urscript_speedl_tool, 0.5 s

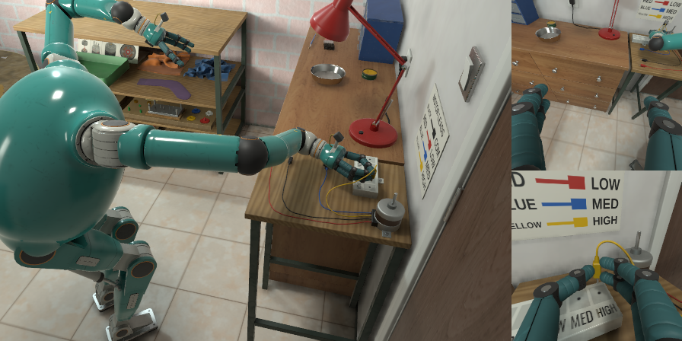R 347 720 869, 86 10 -50, -51 -2 -86, 6, tips 0 -11 145, 12 12 146, -12 11 146. L -230 580 1315, 83 55 -7, -7 -3 -100, 126, tips 0 75 145, 12 -74 147, -12 -74 147. Base. Camera 797, 2 64 77, 100 -3 0

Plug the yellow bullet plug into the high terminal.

speedl(in_tool([-0.038, 0.003, 0.004, 0.00, 0.01, 0.04]), a=5) # right
rq_move(255) # right
set_thumb([0.000, 0.000, 0.000]) # right
set_index([0.000, 0.000, 0.000]) # right
set_middle([0.000, 0.000, 0.000]) # right
speedl(in_tool([0.000, 0.000, 0.000, 0.00, 0.00, 0.00]), a=5) # left
rq_move(0) # left
set_thumb([0.000, 0.000, 0.000]) # left
set_index([0.000, 0.000, 0.000]) # left
set_middle([0.000, 0.000, 0.000]) # left
set_base([0.000, 0.000, 0.000])
